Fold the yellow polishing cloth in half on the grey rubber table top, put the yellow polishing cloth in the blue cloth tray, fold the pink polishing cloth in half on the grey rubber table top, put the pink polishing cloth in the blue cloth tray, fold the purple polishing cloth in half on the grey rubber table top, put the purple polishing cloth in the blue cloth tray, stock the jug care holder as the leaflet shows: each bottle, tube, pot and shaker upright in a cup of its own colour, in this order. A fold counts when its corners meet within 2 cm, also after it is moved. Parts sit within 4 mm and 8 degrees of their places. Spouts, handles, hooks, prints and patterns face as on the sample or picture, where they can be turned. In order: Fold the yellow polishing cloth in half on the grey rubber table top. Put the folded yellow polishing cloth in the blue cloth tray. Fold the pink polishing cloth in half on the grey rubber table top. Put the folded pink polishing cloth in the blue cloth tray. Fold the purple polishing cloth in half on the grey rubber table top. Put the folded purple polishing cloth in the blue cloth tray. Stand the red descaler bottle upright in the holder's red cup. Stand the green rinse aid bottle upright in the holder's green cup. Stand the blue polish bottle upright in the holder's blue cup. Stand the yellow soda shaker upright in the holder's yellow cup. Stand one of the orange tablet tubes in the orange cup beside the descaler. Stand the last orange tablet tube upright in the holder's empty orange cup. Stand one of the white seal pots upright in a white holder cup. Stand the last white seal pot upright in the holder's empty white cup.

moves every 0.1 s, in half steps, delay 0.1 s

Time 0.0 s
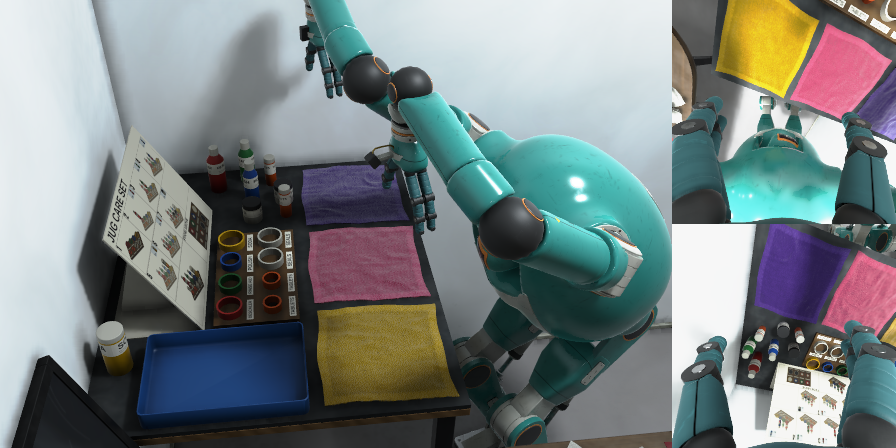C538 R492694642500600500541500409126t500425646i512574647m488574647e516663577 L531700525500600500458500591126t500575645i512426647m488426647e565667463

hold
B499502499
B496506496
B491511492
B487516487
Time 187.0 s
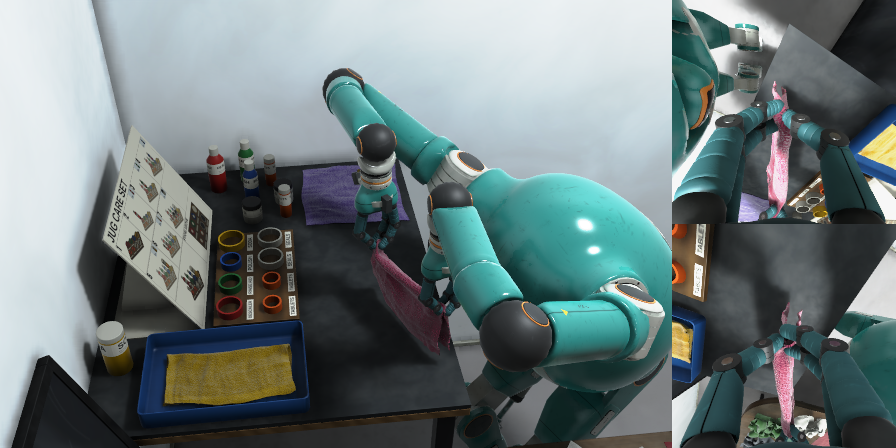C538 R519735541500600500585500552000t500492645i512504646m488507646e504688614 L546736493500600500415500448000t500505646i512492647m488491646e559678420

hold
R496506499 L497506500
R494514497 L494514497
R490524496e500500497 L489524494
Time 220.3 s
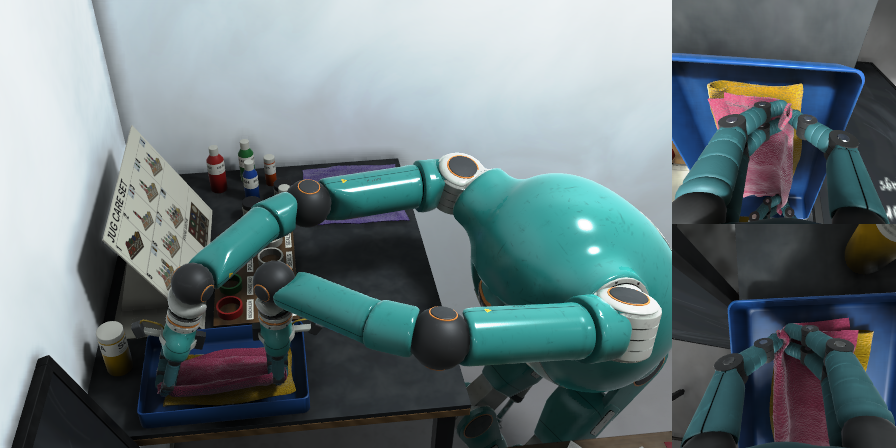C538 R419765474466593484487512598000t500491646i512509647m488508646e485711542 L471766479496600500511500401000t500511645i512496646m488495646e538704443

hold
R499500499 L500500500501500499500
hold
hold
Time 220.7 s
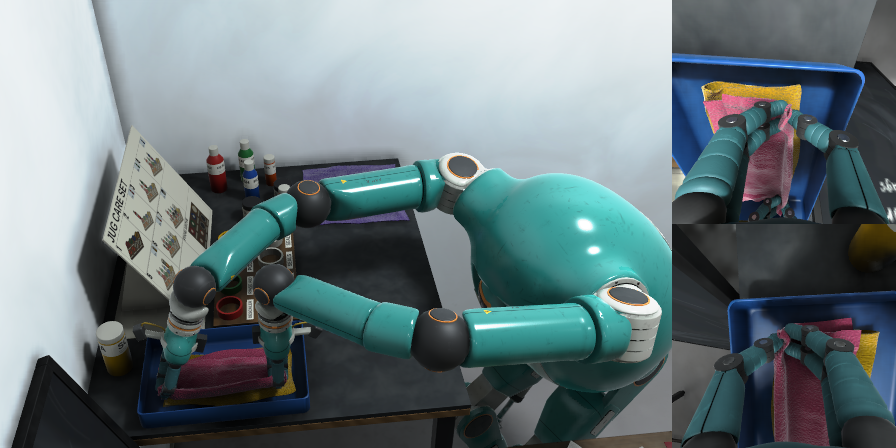C538 R419765474466593484487512598000t500491646i512509647m488508646e485711541 L471767479496600500511501401000t500511645i512496646m488495646e538704443

R500500500
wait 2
R500500500499500499500m500488495 Lm500511495
Rt500510494i500493496m500494497 Lt500491496i500504498m500505497
R499500501500500500500t500497498i500503499m500504500 Lt500502499i500492500m500494499
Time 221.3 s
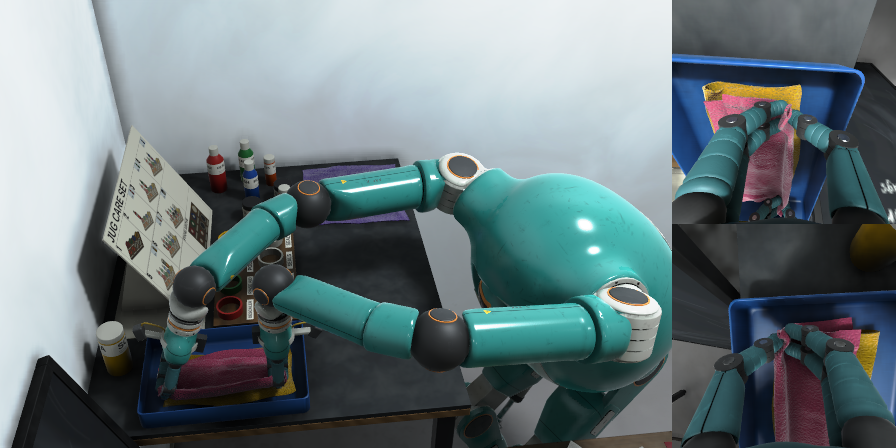C538 R419765473467593483487513598000t500491646i512509647m488508646e485712541 L471767479497600501511501401000t500511645i512496646m488495646e538704443

Rt500489499i500510499m500511500 Lt500509500i500485501m500486500
Rt500488500i500512500m500513501 Lt500511501i500484501m500486501
Rt500489501m500511501 Li500488501m500488501
Rt500495500i500505500m500505500 Lt500504500i500495500m500495500
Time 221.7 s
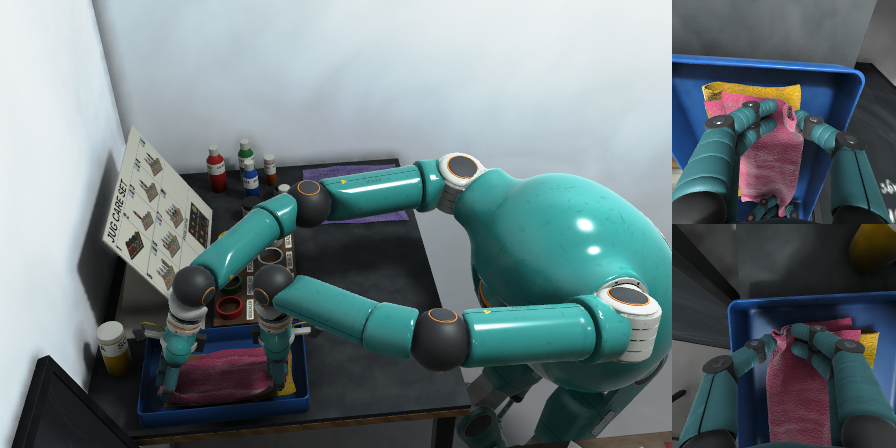C538 R419765474467593484487513598022t500480645i512519646m488519647e485712541 L471767479497600501511501401022t500520645i512481647m488481647e538704443

Rt500499500i500501500m500501500 Lt500501500
hold
hold
hold
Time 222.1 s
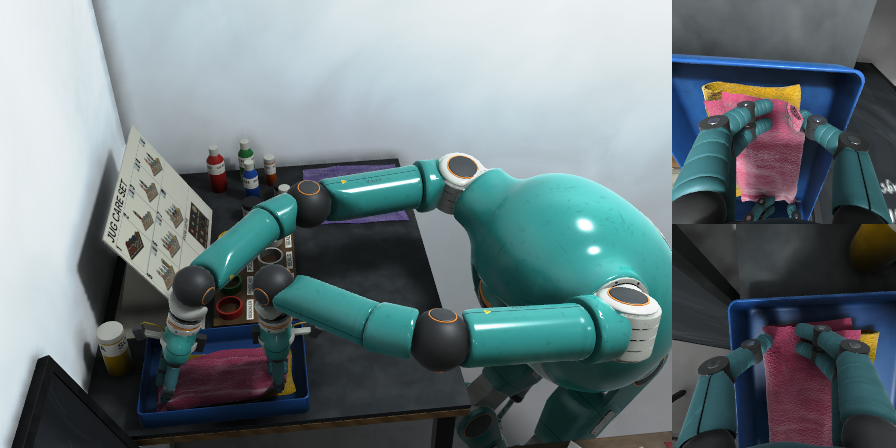C538 R419765474467593484487513598025t500479645i512520646m488520647e485712541 L471767479497600501511501401025t500522645i512480646m488480646e538704443

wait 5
R500494497 L500496497
R502490493 L502492493
R503488486 L502486487
R505486482501500501500 L503484483
R505484479 L503484480
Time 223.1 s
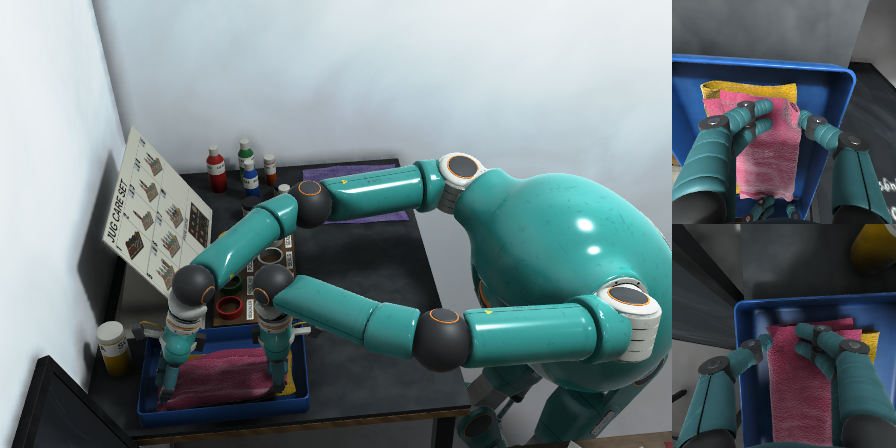C538 R419763471467593484487513598025t500479645i512520646m488520647e487711538 L471764477496600501511501401025t500522645i512480646m488480646e539703441

R505484482 L503482480
R504482487 L500480489
R504478496499500499500 L499480496
R506476500 L500478500
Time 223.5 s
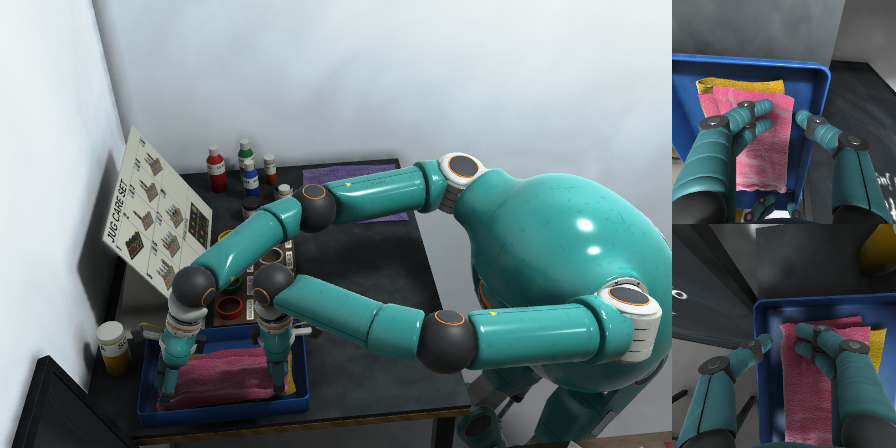C538 R420759468466593484487512598025t500479645i512520646m488520647e488709535 L471760474496600501511501401025t500522645i512480646m488480646e540701440

R506476503497500500500 L500476500
R506480503 L501480499
R503484503 L500486500
L500492500
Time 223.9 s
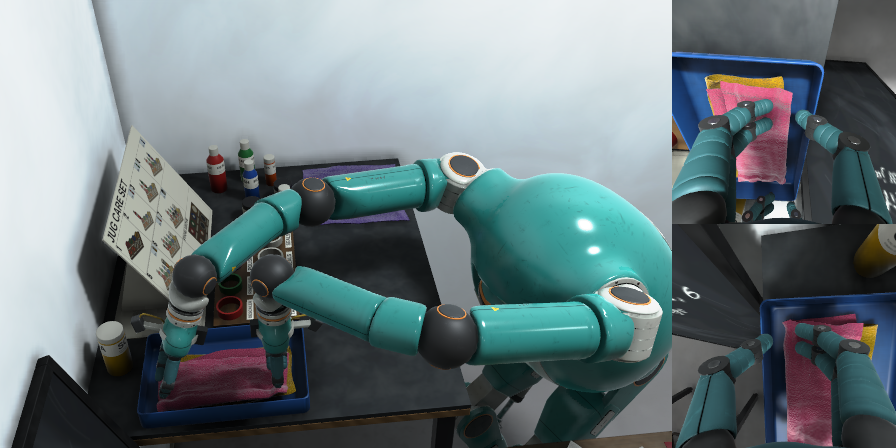C538 R421755469466593483487514598025t500479645i512520646m488520647e487707537 L471756474497600501511501401025t500522645i512480646m488480646e540699440

hold
L500500500
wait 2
R500500511500498497500 L498500507497500500500
R500500523 L498500516
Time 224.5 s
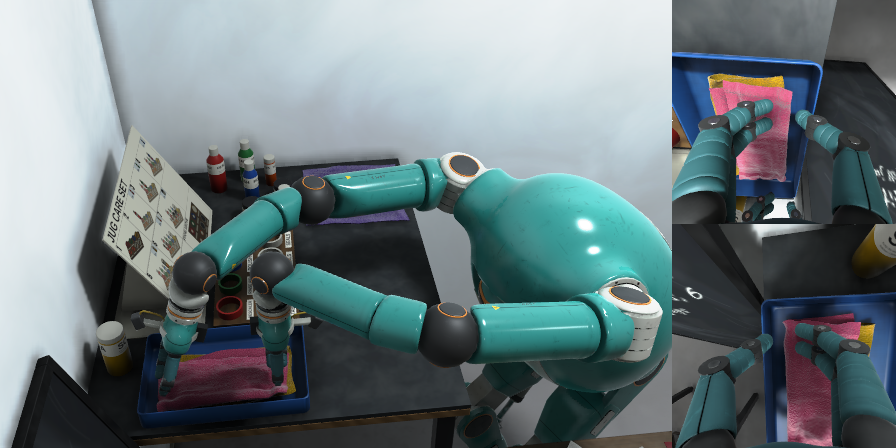C538 R422754469467593483487514598025t500479645i512520646m488520647e487706537 L471755474497600501511501401025t500522645i512480646m488480646e540698440

R497502534501500496500e491490531 L498504524496500499500
R495506541501500496500 L497508528494500497500
R495508541500498494500 L497510528493500496500
R496514540502498493500 L497512528494500497500
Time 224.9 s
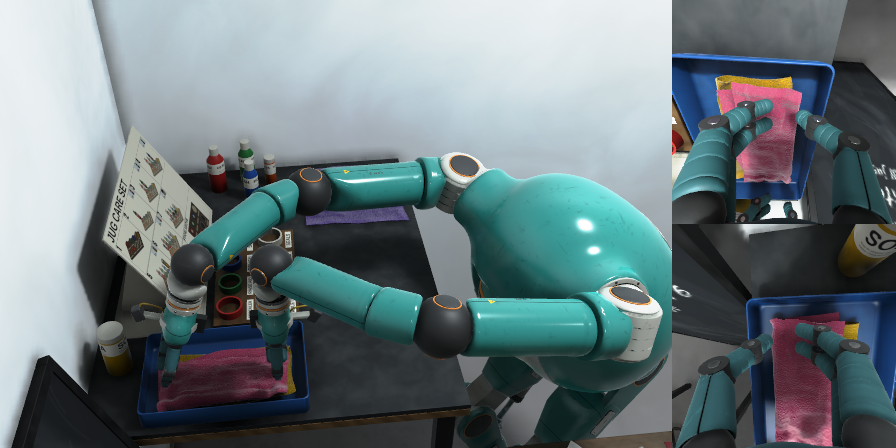C538 R421754475469594483487513598025t500479645i512520646m488520647e486705544 L471756478498600497511498401025t500522645i512480646m488480646e539699446

R497516537503498494500 L497514525493500498500
R497516531503498494500 L497516523493500498500
R497518525502500493500 L498518521494500497500
R497520520503500494500 L498522518494500497500
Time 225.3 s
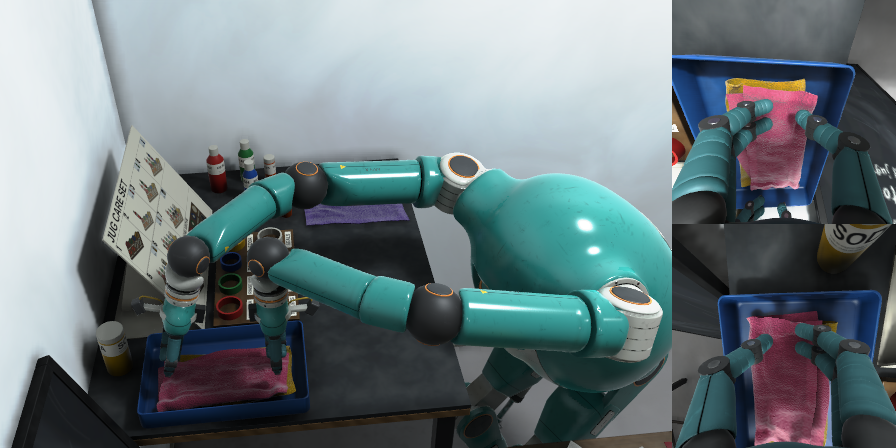C538 R420757483474595484486513598025t500479645i512520646m488520647e484706550 L470759484500600492511492401025t500522645i512480646m488480646e537701454

R498526516 L498526516
R500530514 L498530513
R498528510 L498528507
R499522504 L499522504
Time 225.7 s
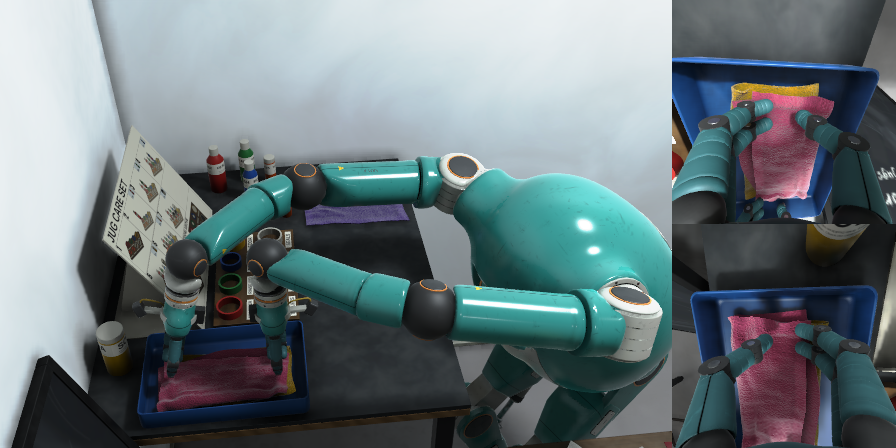C538 R420763487476596485486512598025t500479645i512520646m488520647e483709552 L470765487501599490511490401025t500522645i512480646m488480646e536704459

L500512503
hold
hold
hold
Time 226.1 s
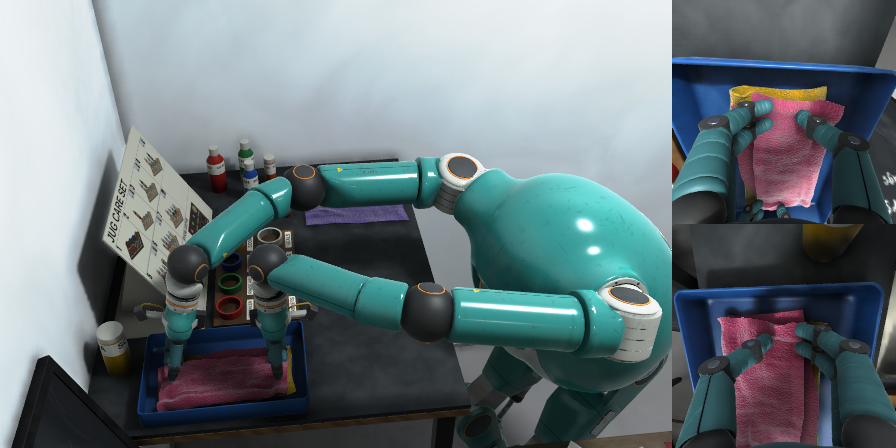C538 R420766488476596485486512598025t500479645i512520646m488520647e483710553 L470768488501599490511490401025t500522645i512480646m488480646e536706460

hold
R500502500
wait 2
L500502500
R500502500
L500502500
R500502500 L500502500
Lm500500501
R500502500 L500502500
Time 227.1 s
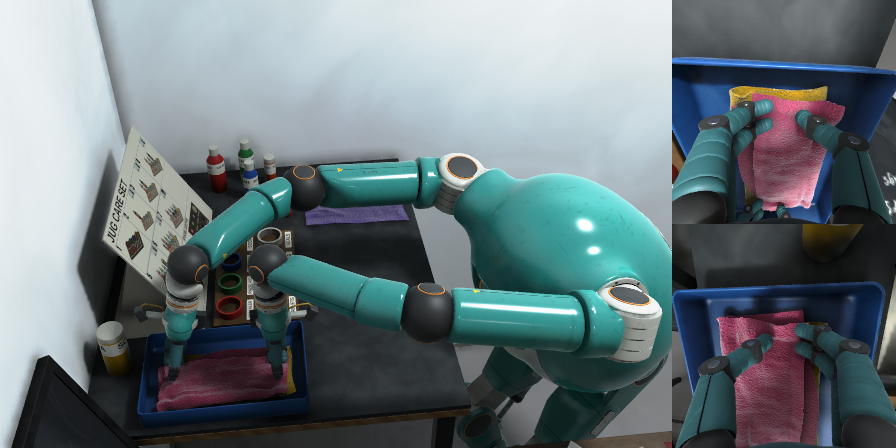C538 R420766488476596485486512598024t500479645i512520646m488520647e483710553 L470768488501599490511490401024t500522645i512480646m488480647e536706460

hold
hold
Li500499501
R499502499
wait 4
Li500499500
R499502499 L499502501
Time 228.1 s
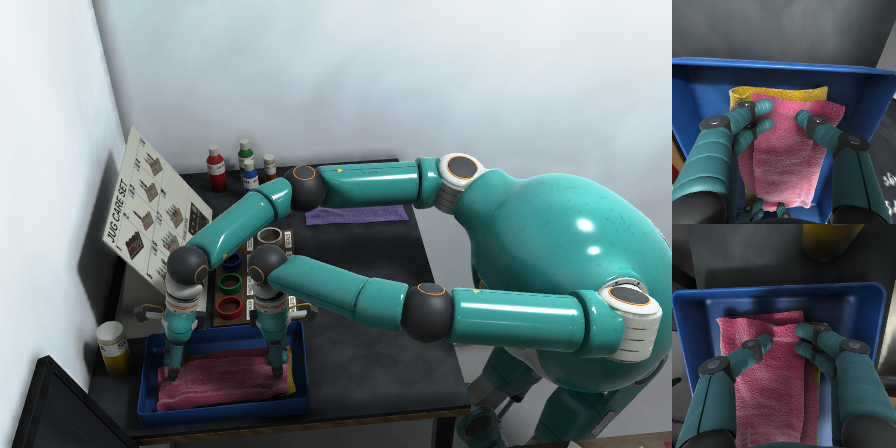C538 R420767488476596485486512598024t500479645i512520646m488520647e483710553 L470768488501599490511490401024t500522645i512480647m488480647e536706459

R497502497 L496502504
R497502497 L496502507m500499500
R494500497 L496502507
R494500497 L494502508
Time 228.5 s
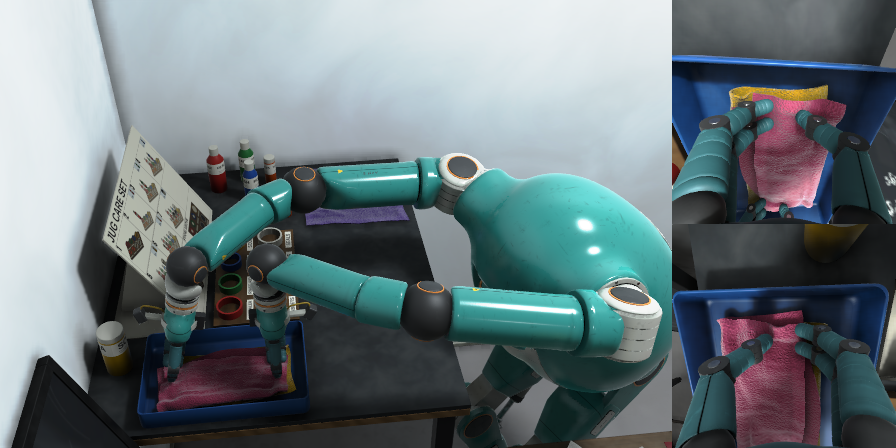C538 R419767487476596485486512598024t500479645i512520646m488520646e483711552 L469768489501599490511490401024t500522645i512480647m488481646e536707461

R494500497 L494502508
R494502497 L494502508
R493500496 L494502508m500498500
R494500494 L494502508i500498500
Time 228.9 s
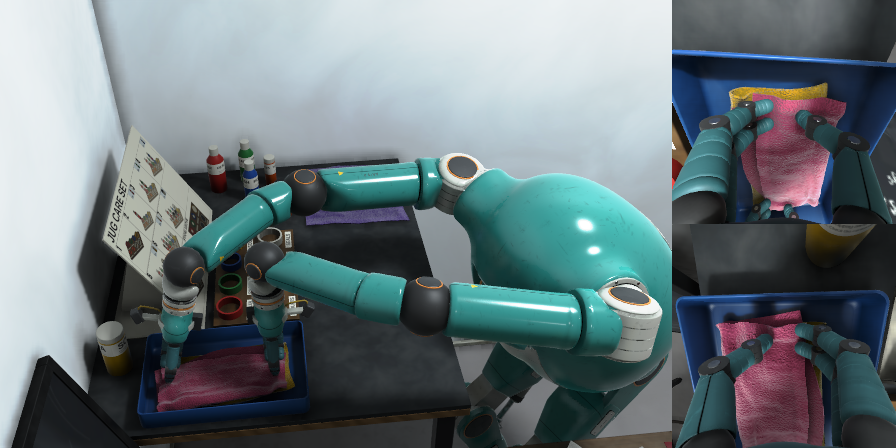C538 R418766487476596485486512598024t500479645i512520646m488520646e483711550 L468768491501599490511490401024t500522645i512481646m488481646e535708465

R496500496 L494502508m500497501
R496502499 L494502508
R496502499 Li500498501
L497502503m500497501
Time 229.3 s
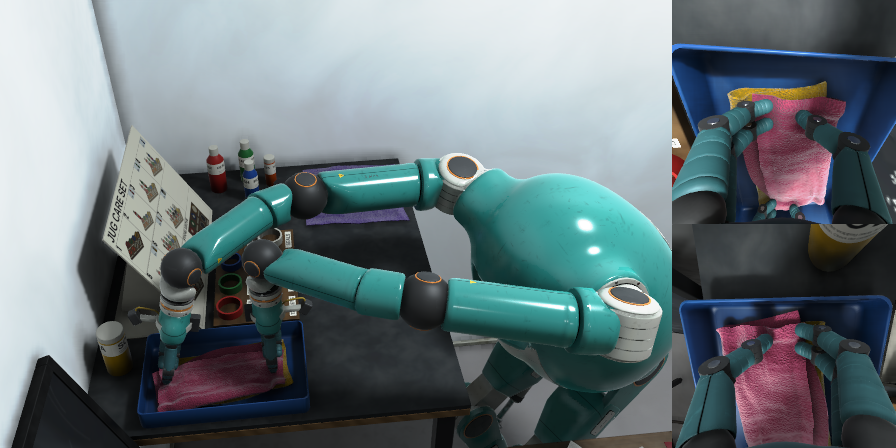C538 R417766486476596485486512598024t500479645i512520646m488520646e484711548 L467768492501599490511490401024t500522645i512480646m488480646e536709470

R499500499
Rm500501500
hold
hold
R500494500 L500494500m500497501
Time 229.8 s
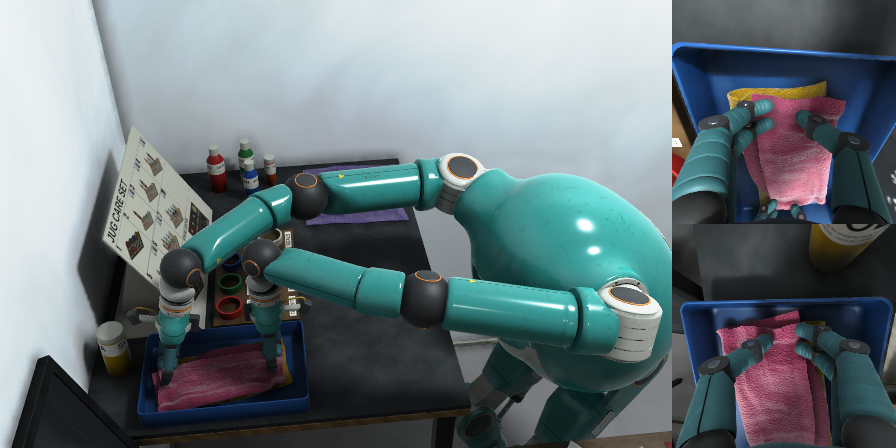C538 R417766486476596485486512598024t500479645i512520646m488520646e484711547 L467768492501599490511490401025t500522645i512480647m488480646e536710471

R501484499 L499486499i500499501
R503476497 L500478497
R504472496499500501500 L503474494503500500500i500501500m500501500
R506472492 L503474489506500500500
